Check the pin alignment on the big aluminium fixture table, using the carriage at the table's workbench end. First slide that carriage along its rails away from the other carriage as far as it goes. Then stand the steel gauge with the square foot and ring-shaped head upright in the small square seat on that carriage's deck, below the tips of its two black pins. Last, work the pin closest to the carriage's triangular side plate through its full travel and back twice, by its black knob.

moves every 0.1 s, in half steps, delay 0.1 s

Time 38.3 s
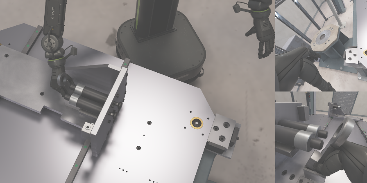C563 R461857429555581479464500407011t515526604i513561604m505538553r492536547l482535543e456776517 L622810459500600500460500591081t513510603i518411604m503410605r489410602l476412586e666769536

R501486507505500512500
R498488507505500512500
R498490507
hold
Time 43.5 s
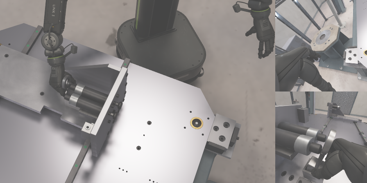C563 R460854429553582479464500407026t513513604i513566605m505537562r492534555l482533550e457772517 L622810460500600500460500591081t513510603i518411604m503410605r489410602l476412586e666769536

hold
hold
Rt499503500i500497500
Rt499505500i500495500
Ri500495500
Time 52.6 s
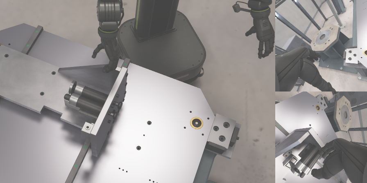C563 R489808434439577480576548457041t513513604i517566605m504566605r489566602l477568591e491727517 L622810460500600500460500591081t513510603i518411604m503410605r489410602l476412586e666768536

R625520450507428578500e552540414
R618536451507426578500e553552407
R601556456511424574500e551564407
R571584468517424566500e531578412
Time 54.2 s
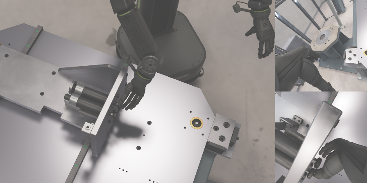C563 R506844413443533425512594532041t513513604i517566605m504566605r489566602l477568591e497761485 L622810460500600500460500591081t513510603i518411604m503410605r489410602l476412586e666768536

hold
hold
R500496500t500504500i500495500m500495500r500495500l500494500
R499496499
R499496499t500504500i500495500m500495500r500495500l500494500
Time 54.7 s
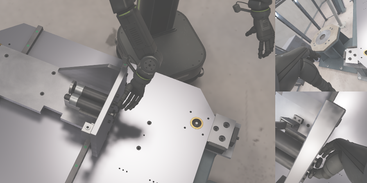C563 R505844413443533425512594532036t513514604i517563605m504563605r489564602l477565591e497761485 L622810460500600500460500591081t513510603i518411604m503410605r489410602l476412586e666768536

Rt500504500i500495500m500495500r500495500l500494500
Rt500504500i500495500m500495500r500495500l500495500
Rt500504500i500495500m500495500r500495500l500495500
Rt500504500i500495500m500495500r500494500l500495500
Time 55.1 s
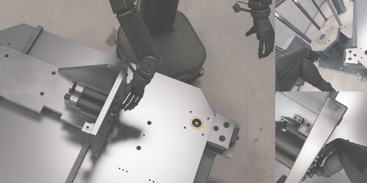C563 R505844412443533425512594532025t513519604i517557605m504557605r489558602l477558591e497761485 L622810460500600500460500591081t513510603i518411604m503410605r489410602l476412586e666768536

R503498503t500504500i500495500m500495500r500494500l500495500
R508498500t500501500i500498500m500499500r500494500l500496500
R516498496t501512497i500494498m500497499
R524496494t502524492i499489496m500494497
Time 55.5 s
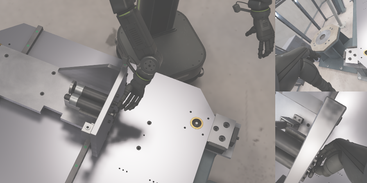C563 R506844412443533425512594532022t513520605i518554606m503555606r489550602l477552591e498761485 L622810460500600500460500591081t513510603i518411604m503410605r489410602l476412586e666768536

R529496493t503531487i499484493m500492496
R531498493t503530487i499482493m500494497
R530498494t503530487i498479492m500495499r500499500l500498500 L504500502
R526500498i497478492m500499501
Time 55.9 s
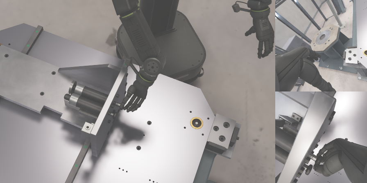C563 R508843411443533425512594532015t514524604i520555606m503548602r489549602l477551591e500762483 L622810460501600500460500591081t513510603i518411604m503410605r489410602l476412586e666768536

R524500497 L504500502
R523500498
R523500498
R523500498
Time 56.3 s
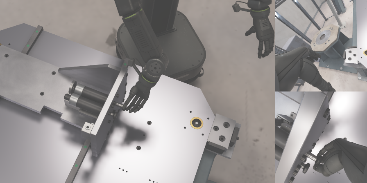C563 R510843410443533425512594532015t514524604i518555606m503547603r489548602l477550591e503762483 L622810460501600500460500591081t513510603i518411604m503410605r489410602l476412586e666769536

R520500498 L501500501
R518500499t503530486i499480492m501498499
hold
hold
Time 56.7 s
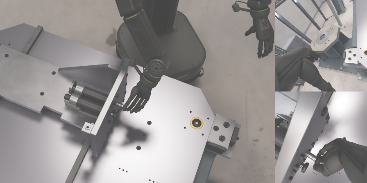C563 R511843410443533425512594532014t514524604i521555606m504546603r489548602l477550591e504763482 L622810460501600500460500591081t513510603i518411604m503410605r489410602l476412586e666769536

hold
L504500502
R514500501
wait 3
R505500506
R497500508
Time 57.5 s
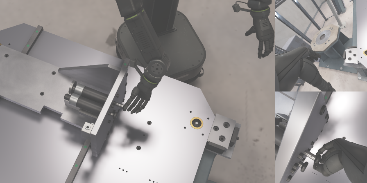C563 R511843409443533425512594532013t515525604i523555606m504545602r489548602l477550591e504763482 L622810460501600500460500591081t513510603i518411604m503410605r489410602l476412586e666769536

R487500512
R484500515
R484500515
R485500514
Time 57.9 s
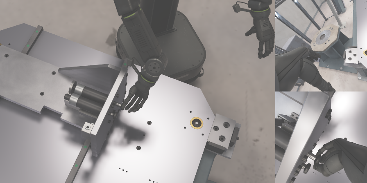C563 R509843410443533425512594532013t514525604i522555606m504545602r489548602l477550591e501762483 L622810460500600500460500591081t513510603i518411604m503410605r489410602l476412586e666769536

R488500511
R493500510
R495500510
R497500508
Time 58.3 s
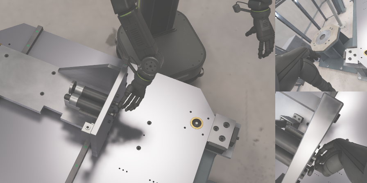C563 R506843411443533424512594532012t513525603i521555606m504545602r489548602l477550591e499761484 L622810460500600500460500591081t513510603i518411604m503410605r489410602l476412586e666769536

R495502510 L501498504
hold
R503502506
R511502503t506529487i496482493
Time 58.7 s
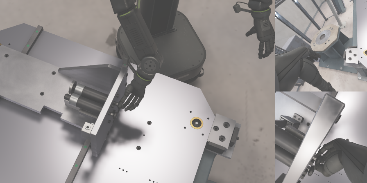C563 R506843412444533424512594532012t512526603i521554606m504546602r489548602l477550591e498761485 L622810460500600500460500591081t513510603i518411604m503410605r489410602l476412586e666768536

R521502499
R531502496
R533502494
R531502496 L506502500
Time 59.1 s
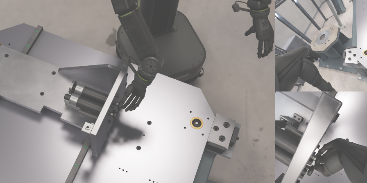C563 R507843411443533425512594532012t513526604i521555606m504545602r489548602l477550591e500762484 L621810460501600500460500592081t513510603i518411604m503410605r489410602l476412586e666768536

R527500497 L506500500
R526500498 L504500502
R524500500
R524502500
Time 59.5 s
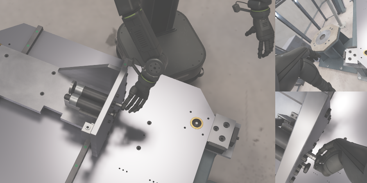C563 R510843410443533425512594532012t514526604i522555606m504545602r489548602l477550591e502762483 L622810460500600500460500591081t513510603i518411604m503410605r489410602l476412586e666769536

R523502498
R521500499t502528487
L501500501
hold
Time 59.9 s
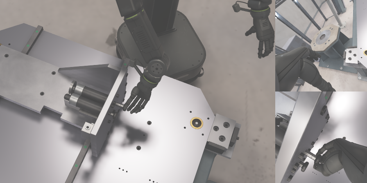C563 R511843409443533425511594532012t514526604i522555606m504545602r489548602l477550591e504762482 L622810460501600500460500591081t513510603i518411604m503410605r489410602l476412586e666769536

hold
hold
R507502505
R498502510
R488502514
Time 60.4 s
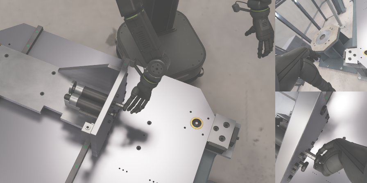C563 R511843409443533425511594532012t514526604i522555606m504545602r489548602l477550591e504762482 L622810460501600500460500591081t513510603i518411604m503410605r489410602l476412586e666769536

R484502515
R484502515 L501500501
R485502514
R490502512 L504500502
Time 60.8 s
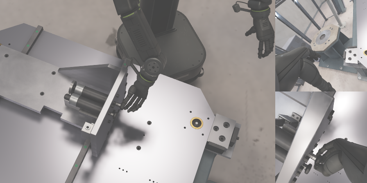C563 R508843411443533424512594532012t513526604i522555606m504545602r489548602l477550591e501762483 L622810460500600500460500591081t513510603i518411604m503410605r489410602l476412586e666769536

R493502510
R495502510
R497502508
R497502508
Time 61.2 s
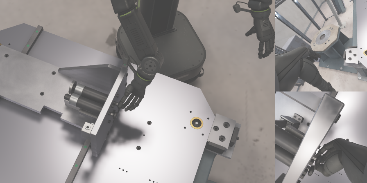C563 R506843411443533424512594532012t512526603i521555606m504545602r489548602l477550591e499761484 L622810460500600500460500591081t513510603i518411604m503410605r489410602l476412586e666769536

hold
R495502510 L498498504
Rt505528487i496481493
hold
hold
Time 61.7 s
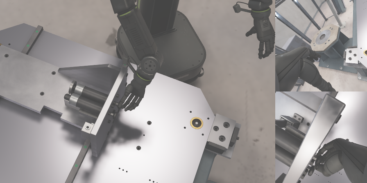C563 R506843412444533424512594532012t512526603i521555606m504545602r489548602l477550591e498761485 L622810460500600500460500591081t513510603i518411604m503410605r489410602l476412586e666768536

R500498503500500500500
hold
R501498504
hold
R500498503
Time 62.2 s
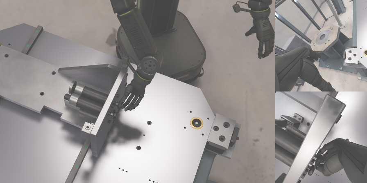C563 R506843411444533424512594532012t512527603i521556606m504546602r489548602l477550591e498761485 L622810460500600500460500592081t513510603i518411604m503410605r489410602l476412586e666768536

hold
Rt506527487 L500498503
L500498503
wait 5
Rt504517494i497487496m500499500
R500498503t501503499i499498499m500499500
Rt500499500i500501500m500501500r500501500l500501500
Rt500499500i500501500m500502500r500502500l500502500
Rt500499500i500501500m500503500r500503500l500503500
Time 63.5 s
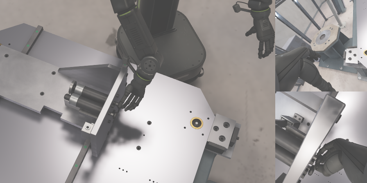C563 R506843411444533424512594532014t512525604i521558606m504546602r489548602l477550591e498761485 L622810460500600500460500591081t513510603i518411604m503410605r489410602l476412586e666768536

Rt500498500i500502500m500504501r500503500l500503500
Rt500493500i499506499m500511502r500509500l500509500
Rt501488501i499511499m500516503r500514500l500514501
Rt501484501i498513499m500522503r500517500l498519501
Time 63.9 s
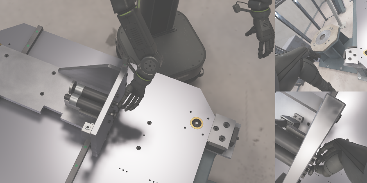C563 R506843411444533424512594532021t512522604i521561606m504551602r489553602l476555592e498761485 L622810460500600500460500591081t513510603i518411604m503410605r489410602l476412586e666768536

Ri498508500m500522501r500514500l501513500
Ri498503500m500510500l501507499
Rm500501500
hold
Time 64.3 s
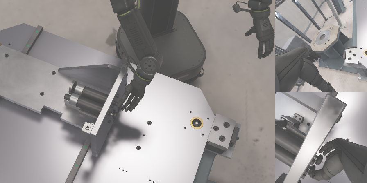C563 R506843411444533424512594532054t513507605i518572606m503576605r489572602l476573592e498761485 L622810460500600500460500591081t513510603i518411604m503410605r489410602l476412586e666768536

Rm500498500
R504498507m500499500
R508498517
R517494528500502500500
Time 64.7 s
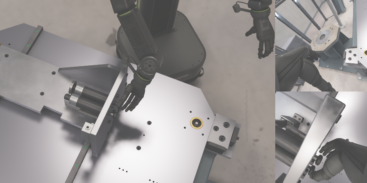C563 R506843412444533424512594532054t513506605i518572605m504573605r489572602l477574592e498761485 L622810460500600500460500591081t513510603i518411604m503410605r489410602l476412586e666768536

R531486539
R545474546e498486507
R556458549e495484510
R560442548
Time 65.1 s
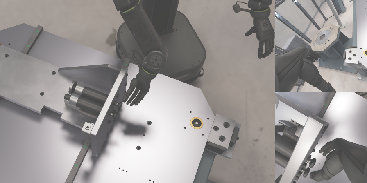C563 R511841418443533425512594532054t513506605i518572605m504572605r489572602l477574592e498758486 L622810460500600500460500591081t513510603i518411604m503410605r489410602l476412586e666768536

R565424544
R568414541
R565414538
R557424532
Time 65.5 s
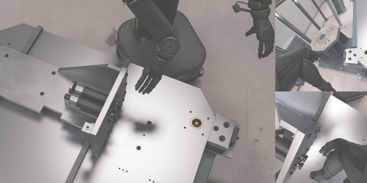C563 R522829425443533424512594532054t513506605i518572605m504572605r489572602l477574592e499753488 L622810460500600500460500591081t513510603i518411604m503410605r489410602l476412586e666769536

R543442526
R529460517
hold
hold
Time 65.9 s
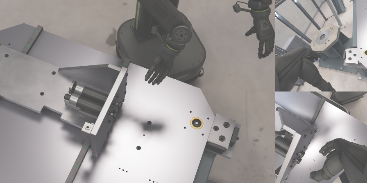C563 R529820428443533425512594532054t513506605i518572605m504572605r489572602l477574592e501747491 L622810460500600500460500591081t513510603i518411604m503410605r489410602l476412586e666769536

hold
hold
hold
hold
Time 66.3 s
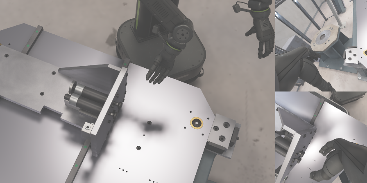C563 R529819428443533425512594532054t513506605i518572605m504572605r489572602l477574592e502746491 L622810460500600500460500591081t513510603i518411604m503410605r489410602l476412586e666769536

hold
hold
hold
hold
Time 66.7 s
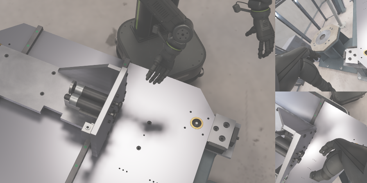C563 R529819428443533425512594532054t513506605i518572605m504572605r489572602l477574592e502746491 L622810460500600500460500591081t513510603i518411604m503410605r489410602l476412586e666769536

done
